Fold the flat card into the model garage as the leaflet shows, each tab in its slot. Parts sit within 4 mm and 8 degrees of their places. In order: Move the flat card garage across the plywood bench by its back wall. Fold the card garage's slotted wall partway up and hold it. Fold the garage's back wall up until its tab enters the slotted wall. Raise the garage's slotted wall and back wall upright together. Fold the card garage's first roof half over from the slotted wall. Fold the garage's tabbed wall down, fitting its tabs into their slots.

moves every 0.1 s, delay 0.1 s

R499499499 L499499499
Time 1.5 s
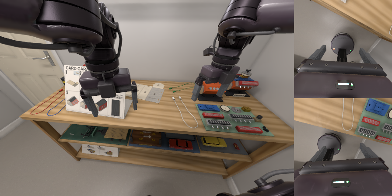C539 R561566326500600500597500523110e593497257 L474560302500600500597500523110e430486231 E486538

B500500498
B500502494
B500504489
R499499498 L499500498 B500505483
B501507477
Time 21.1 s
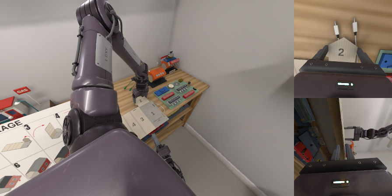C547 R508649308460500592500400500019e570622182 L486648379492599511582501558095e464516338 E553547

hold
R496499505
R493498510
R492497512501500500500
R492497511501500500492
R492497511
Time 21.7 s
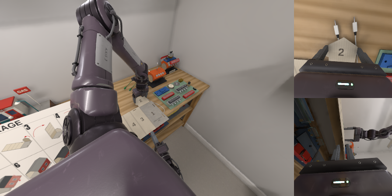C547 R505649312460500592500400500019e568623185 L486648379492599511582501558095e464516338 E553547

R493497510
R496498506
hold
R500499499500499500496
hold
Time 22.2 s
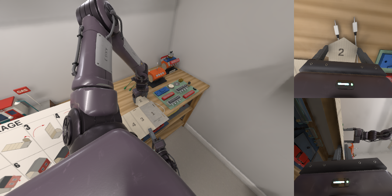C547 R503648317460500592500400500005e566624190 L486648379492599511582501558095e464516337 E553547

R500499498500500500497
hold
L500499499501499500500
hold
hold
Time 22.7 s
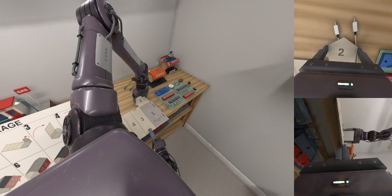C547 R503648317460500592500400500001e566624190 L486648379492599511582500558095e464516337 E553547

R499496498496500506500 L499497499
R498492497491500513500 L497497498
R494490495488500517500 L494497495
R491490492486500519500 L489497491
R486490488485500521500 L484498487
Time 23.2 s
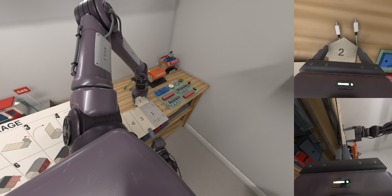C547 R501645316459505591520403514001e565625186 L484647378491599511582501558095e462514336 E553547

R483491486484500522500 L480499484
R480492485484500522500 L476499482
R479493484485500522500 L475500481
R482495486487500519500 L478501483
R487498489490500515500 L483503487
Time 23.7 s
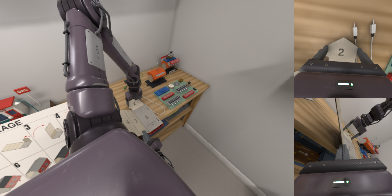C547 R491641308455514588556427540001e559627180 L472647369491599511581500558095e455511333 E553547

R492501493494500510500 L490505492
R496502497497500505500 L495504496500500500515
L498502498
hold
hold
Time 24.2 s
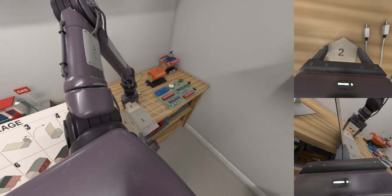C547 R488641306453516587564438546001e557627179 L468649367492599511582500558095e453512333 E553547

hold
L500499499
L500499499499500499500
L501497498491500493500
L502495498483499487500
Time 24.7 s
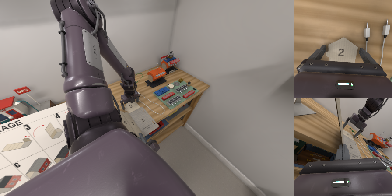C547 R488641306453516587564438546001e557627179 L468649367492599510581500558110e453512333 E553547

L502496497482500487500
L502500497485500489500
L501503498491500494500
L500504498497500498500
R500499498 L500502498
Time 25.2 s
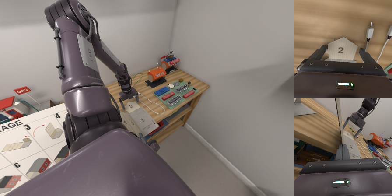C547 R488641306453516587564438546001e558627179 L469649366512598483581500558110e446517334 E553547

hold
hold
L500500498
L499499497500501500483
L499498497
hold
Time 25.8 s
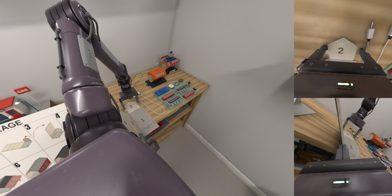C547 R488641306453516587564438546001e557627179 L469649366512598483582500558110e446517334 E553547

hold
hold
hold
L500498499
L501491498
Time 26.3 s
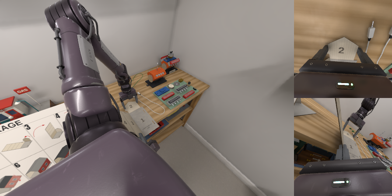C547 R488641306453516587564438546001e557627179 L469649365512598483582500558096e446516334 E553547

L502482497
L504477493
L506476490
L508477486
L510480483
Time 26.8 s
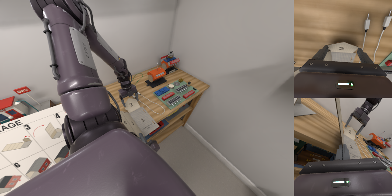C547 R488641306453515587564438545001e557627179 L471638362512598483582500558096e446507327 E553547

L512484481
L514487479
L514492479e495495493
L512496482500499500514e489502496
Le491504499
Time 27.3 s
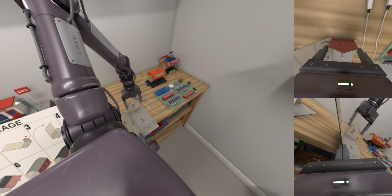C547 R488641306453516587564438546001e557627179 L478632352511598483582500558096e444503322 E553547

L498500502
L486505519497500498500
L476512534495500497500
L474516541495500496500
L479516539494500495500
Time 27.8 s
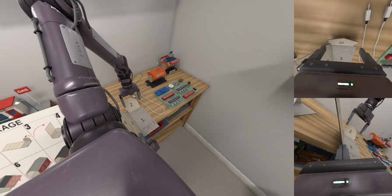C547 R488641306453516587564438546001e557627179 L472636363515597478582501558110e443507326 E553547

L494511530493500495500e506528523
L510503519493500495460e512521518
L521491500494500495460e513504507
R501500498499500501500 L526481482495500495460e507490496
R501498499497500504500 L524481475496499496500e499488493
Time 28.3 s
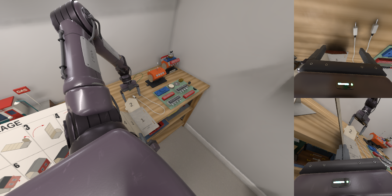C547 R488641306453516587564439546001e557627178 L476636370524590465582500557105e447516334 E553547

R501498500495500508500 L519486475496499497460e496492494
R502498501492500511500 L514492479497500499460e497495495
R503498502491500512500 L510496484499500500460e498496496
R504498502491500513500 L506497491
R503498501491500512500
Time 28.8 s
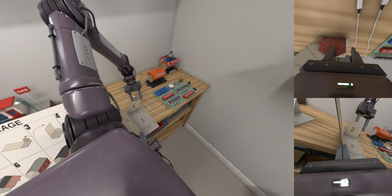C547 R490640307450518585575460553001e557627179 L483632361527589462581500558039e446512331 E553547

R501499500495500507500 L500499498
hold
R500500499
R500500499499499500500
hold
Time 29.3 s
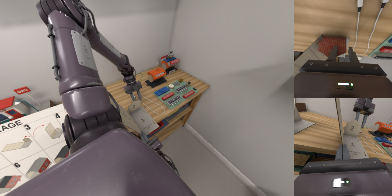C547 R490640308449519584577467555001e557627180 L483632361527588462581500558036e446512331 E553547

hold
R501500500497500505500 L500499498
R503499501493500510500
R504499502490500513500
R504500502490500514500e502500507
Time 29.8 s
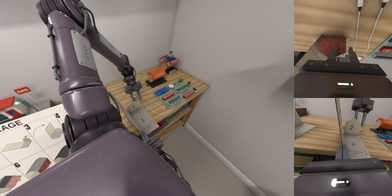C547 R492640309446520582580482557001e557628181 L483632361527588462581500558036e446512331 E553547

R504500502490500514500
R504501502491500512500
R502501501494500507500
hold
hold
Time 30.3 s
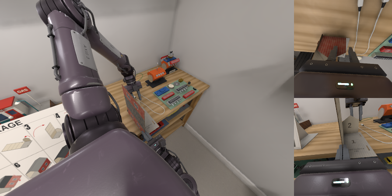C547 R493639310443520580581503558001e557627182 L483632361527588462581500558036e446512331 E553547

R498501498503500495500
R497501497507500489500
R495502496508500487500
R495502496509500487500
R495502496509500487500
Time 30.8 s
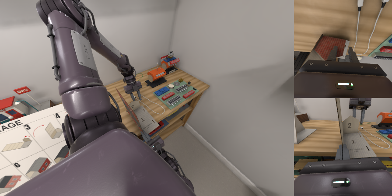C547 R492639309446519582581484557001e557627181 L483632361527588462581500558036e446512331 E553547

R496502496508500487500
R497501497504499492500
R499500498501499497500
hold
hold
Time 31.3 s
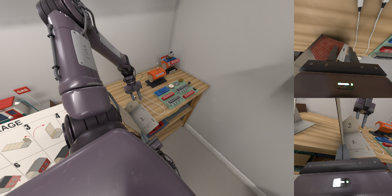C547 R490640308448519584577468555001e558627180 L483632361527588462581500558036e446512331 E553547

R501500500497500504500 L500499498
R503499501493500509500 L501499498
R504499502490500513500 L501499498
R505500503490500514500
R504500502490500514500
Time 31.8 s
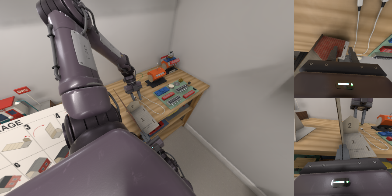C547 R492639309445519581581489557001e557627181 L483632361527589462581500558036e446512331 E553547

R503501502491500512500
R502501501494499507500
hold
R500501500499500500500
hold
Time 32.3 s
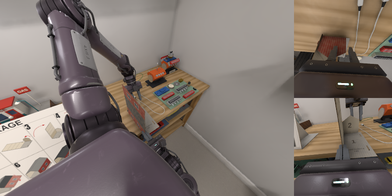C547 R493639310442519579581503558001e557628182 L483632361527589462581500558036e446512331 E553547

L497498499500500499500
R499501500500500499500 L483489500500500497500
R499502499500500498500 L467480501501500495500
R499502498500500499500 L461477495502500494500
L461479486502501494500
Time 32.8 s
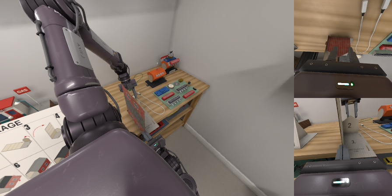C547 R493639310443519580582501558001e557627182 L472626361533587463581494558036e440508324 E553547

L463481479502501494500
L465483475501500494500
L474487469500500496500
L486491464
L505497468500500500500
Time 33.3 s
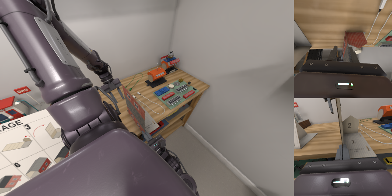C547 R494639310443519580582501558001e557628182 L456618346540585465581486557036e436499311 E553547

L521502477
L527507493
L526511506
L520515506
L514516499
